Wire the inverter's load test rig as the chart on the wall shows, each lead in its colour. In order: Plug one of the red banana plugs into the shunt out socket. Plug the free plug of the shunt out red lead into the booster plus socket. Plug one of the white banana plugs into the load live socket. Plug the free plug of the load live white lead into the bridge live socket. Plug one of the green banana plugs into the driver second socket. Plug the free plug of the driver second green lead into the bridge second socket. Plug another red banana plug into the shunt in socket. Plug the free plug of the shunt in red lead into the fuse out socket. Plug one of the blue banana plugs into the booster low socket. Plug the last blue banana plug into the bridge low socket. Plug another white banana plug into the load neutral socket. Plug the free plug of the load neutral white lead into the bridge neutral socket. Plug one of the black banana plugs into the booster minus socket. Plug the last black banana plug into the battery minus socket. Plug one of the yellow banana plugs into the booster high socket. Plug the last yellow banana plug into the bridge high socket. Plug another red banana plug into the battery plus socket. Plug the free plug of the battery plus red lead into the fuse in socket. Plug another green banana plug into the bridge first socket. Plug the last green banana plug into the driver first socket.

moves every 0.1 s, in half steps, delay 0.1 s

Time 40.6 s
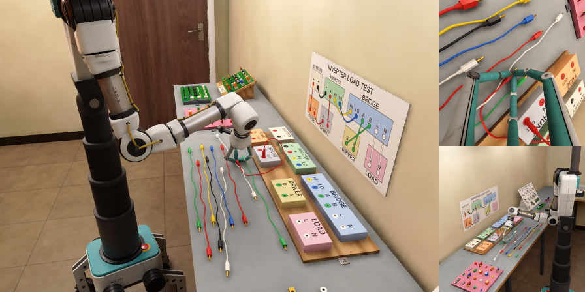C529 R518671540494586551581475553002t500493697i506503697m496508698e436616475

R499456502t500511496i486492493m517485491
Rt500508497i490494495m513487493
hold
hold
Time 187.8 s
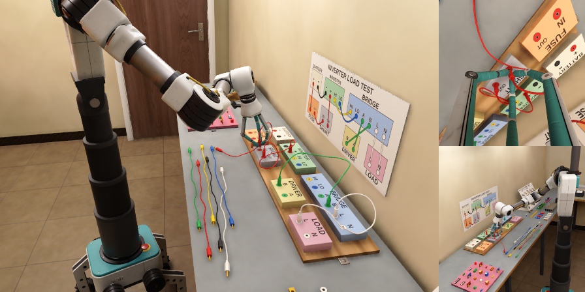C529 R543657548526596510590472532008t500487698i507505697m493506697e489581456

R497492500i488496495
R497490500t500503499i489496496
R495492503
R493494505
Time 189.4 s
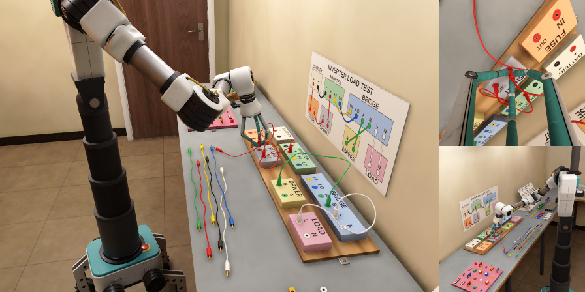C529 R542657549526596510590472532008t500486698i507504697m493505697e489581457

R496504499
R496500499
R496494499
R497492500e507490495
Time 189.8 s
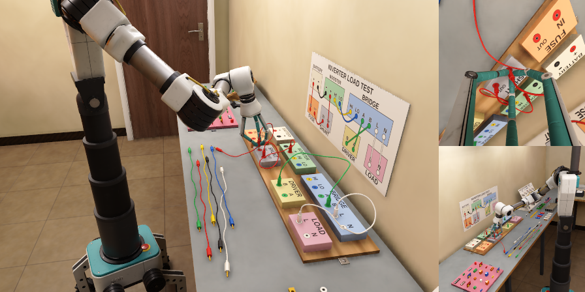C529 R542657548526596510590472532008t500486698i507504697m493504697e489581457

R497492500
Rm509495497
R496494502
R496498502
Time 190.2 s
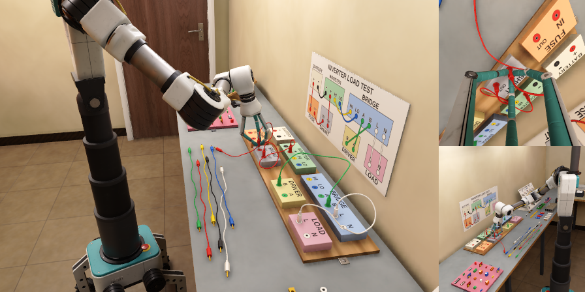C529 R542656548526596510591472532008t500485698i507504697m492504697e489580456

R497500503i491495496
R499504502
R500506500
R500508500
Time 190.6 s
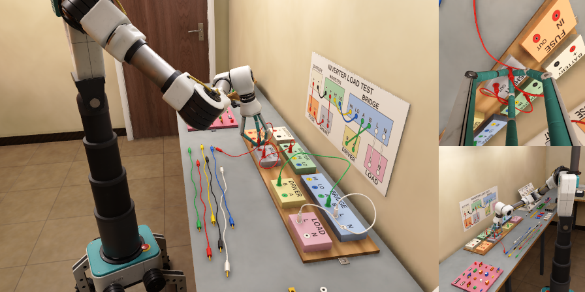C529 R542656549526596510590472532008t500485698i507503697m492504697e489580457

R497508500
hold
Ri492494497m508494497
hold
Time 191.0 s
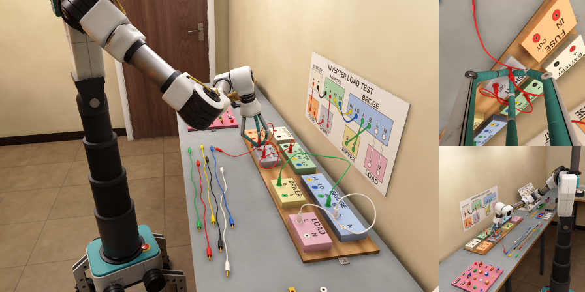C529 R542657549526596510590472532008t500486698i507504697m493504697e489580457

hold
R496500499
R496494499
R497492500
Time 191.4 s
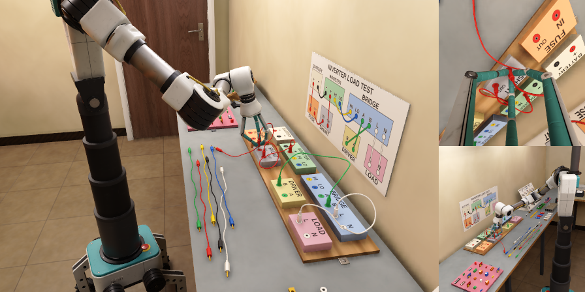C529 R542656549526596510590472532008t500486698i508503697m492504697e489580457

R498492499
hold
R503494497
R501498498t500506498i492495497
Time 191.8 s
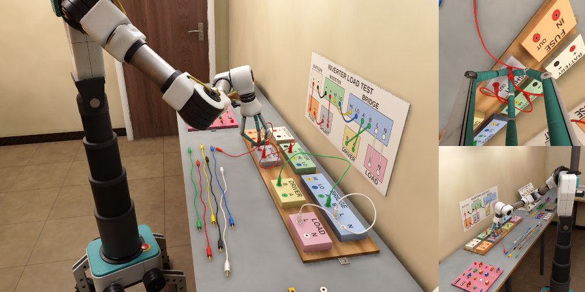C529 R542656548526596510591472532008t500485699i508502697m492503697e489580456

R501500498
R500504500
R500506500
R500508500
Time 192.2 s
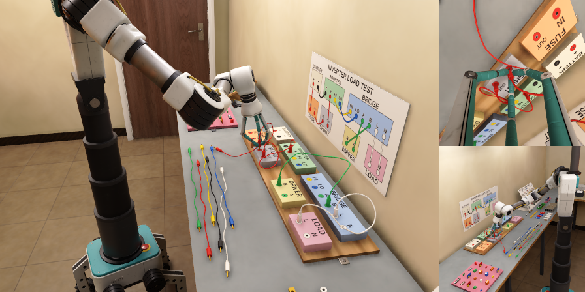C529 R543656548526596510590472532008t500485698i508502697m492503697e489580456

R497506500
R497504500
hold
Rt500507498i493495497m507494496
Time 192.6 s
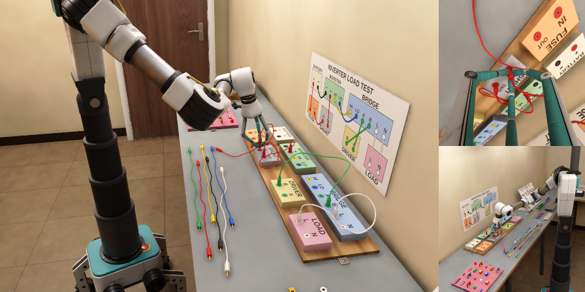C529 R543657548526596510590472532008t500485698i508503697m492503697e489581457

hold
hold
R499502502t500514495i483489492m517488492
R499504502t500525489i471482483m529482483
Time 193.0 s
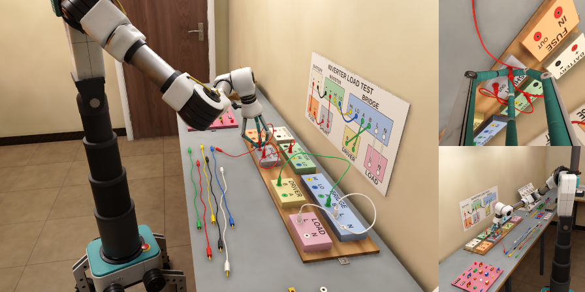C529 R543657548526596510590472532008t500485698i508502697m492503697e489581457

R500508503t500527488i468480481m532480481
R499514502m532480481
R499522502
R499528502
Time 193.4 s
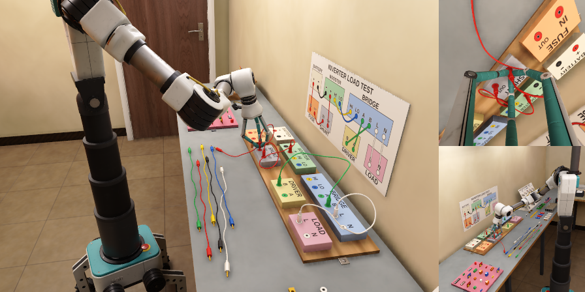C529 R543659548526596510591472532006t500487697i507502697m493502697e489581457

R499530502t500525490
R497532500
R497530500
Rt500526489i467482481m533482481
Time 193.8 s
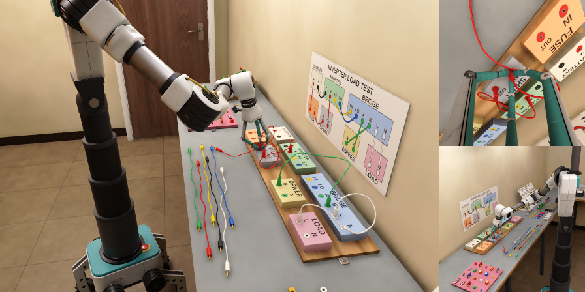C529 R543661548526596510590472532005t500488696i507503697m493503697e488582458

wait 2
R500520500
hold
R500518500t500518493i475485487m526485487
R500510500t500506498i491495497m509495497
R500500500t500499500i500500501m500500501
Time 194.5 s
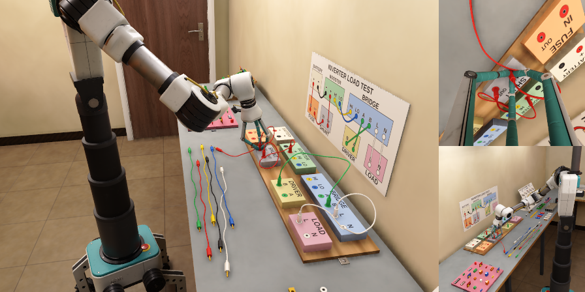C529 R543661548526596511590472532005t500489696i506505697m493505697e488582458

R500494500t500499500i501500500m499500500
R500488500t500498501i501500500m499500500
Rt500499500i500500499
hold
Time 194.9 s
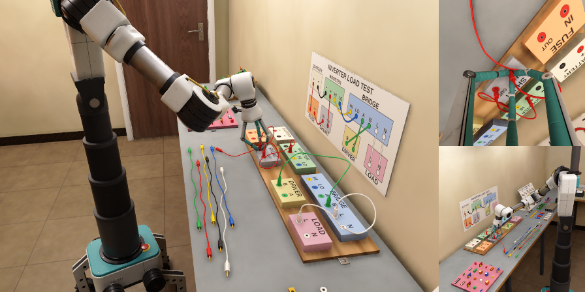C529 R543662548525596510591473532010t500487696i509506698m491506697e488582458

Ri499500499
hold
Rt500502500
Ri498499500
R499492502
R496474502t500502499
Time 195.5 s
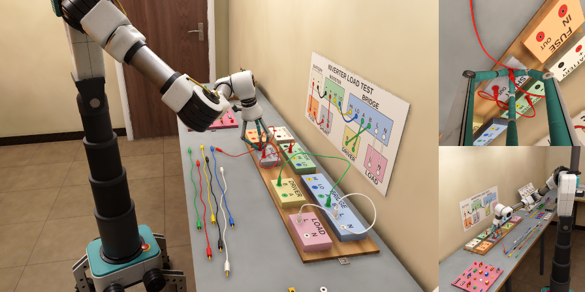C529 R543661548526596510590472532011t500486696i509506697m491506697e488582457

R495448503i498499499
R490412502500496500500e520468485
R482386506500490503500t500502499e527456481
R456390513502474507500t500499500i503502500m497502500
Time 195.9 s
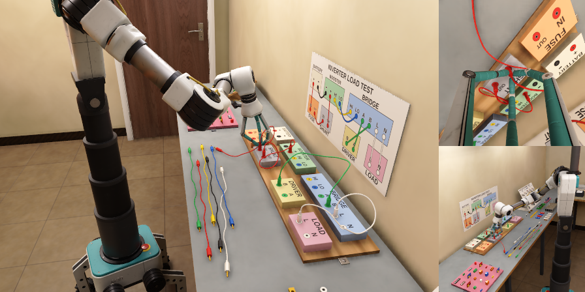C529 R543655548526596510590472533009t500487695i507505697m491506697e489580456

R428418521504458514500t500496503i507504502m495503501
R406480526506444518500i508504503m494503502
R399536528506436521500t500496503i506503502m495502502
R403572526508430522500i504501501
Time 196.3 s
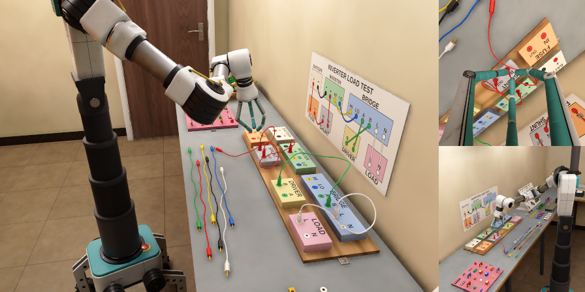C529 R534641551519597516584476548019t500484698i513508698m487508698e492574453

R414580525508428522500t500498501
R430570522508428522500
R439562520508430522500
R446552518507434519500
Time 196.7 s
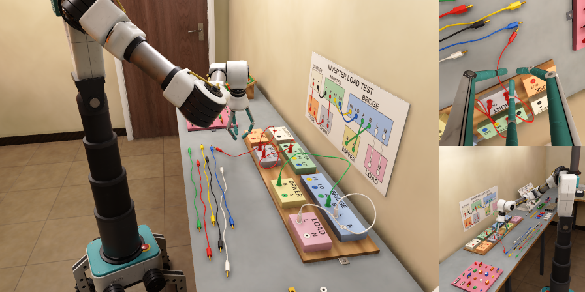C529 R519652555500597523563482575024t500481699i516509699m484509699e491576452

R451546519507442519500
R453536516505458512500
R460530514504474508500
R465520510
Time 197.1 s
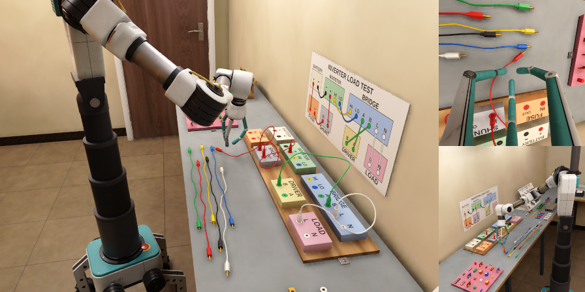C529 R511660558482596524538484591025t500481699i516509699m484509699e492577456

R474516507
R483508504
hold
hold
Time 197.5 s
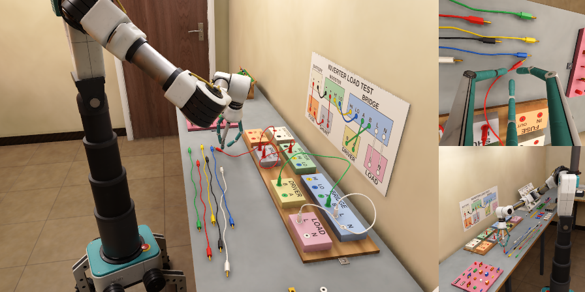C529 R506664559479595524533484593025t500481699i516509699m484509699e491579457

hold
hold
Rt500505499i493496498m507496498
Rt500501500i499500500m501500500
Rt500507498i491495497m509495497
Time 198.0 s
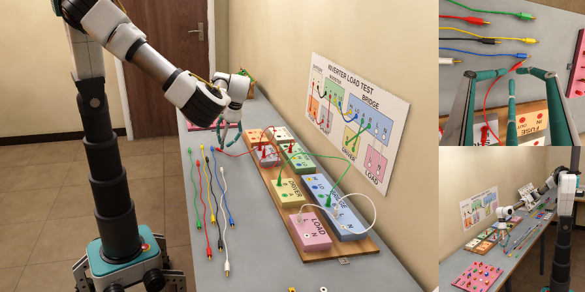C529 R506664560479595523533484593018t500484699i513508699m487507699e491579457

Rt500498501i503502501m497502501
hold
Ri505503502
hold
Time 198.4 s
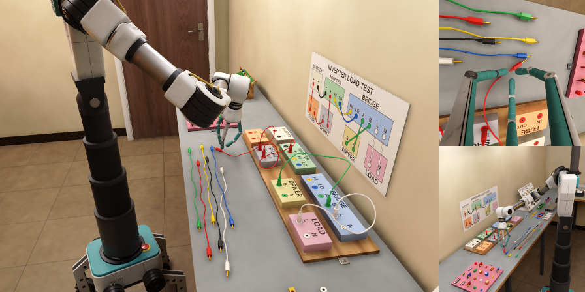C529 R506664560479595523533484593021t500483700i515508699m486508699e491579457

hold
R491504508
R486510514498498499500
R476518522
R475522524
